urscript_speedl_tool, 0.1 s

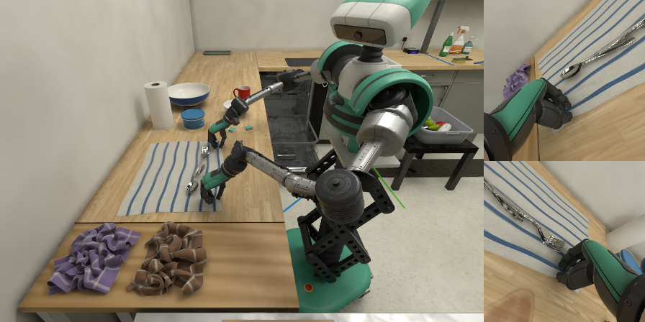R -122 632 1035, -3 100 1, -100 -3 -3, 8, tips 15 33 124, 21 57 125, 4 54 126, -12 54 122, -28 56 109. L -108 632 687, -3 100 0, 100 3 -1, 8, tips 15 -31 125, 22 -54 126, 4 -54 125, -12 -54 122, -28 -57 109. Base. Camera 1557, -1 57 82, 100 1 0

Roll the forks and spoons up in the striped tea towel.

speedl(in_tool([0.001, 0.006, 0.000, 0.00, 0.00, 0.00]), a=5) # right
rq_move(255) # right
set_thumb([0.000, 0.012, 0.001]) # right
set_index([0.000, -0.013, 0.001]) # right
set_middle([0.000, -0.015, 0.001]) # right
set_ring([0.000, -0.020, 0.001]) # right
set_little([-0.001, -0.015, 0.000]) # right
speedl(in_tool([0.000, 0.000, 0.000, 0.00, 0.00, 0.00]), a=5) # left
rq_move(255) # left
set_thumb([-0.008, -0.014, 0.001]) # left
set_index([0.000, 0.015, -0.008]) # left
set_middle([0.000, 0.015, 0.000]) # left
set_ring([0.000, 0.015, 0.000]) # left
set_little([-0.001, 0.015, 0.000]) # left
set_base([0.000, 0.000, 0.00])
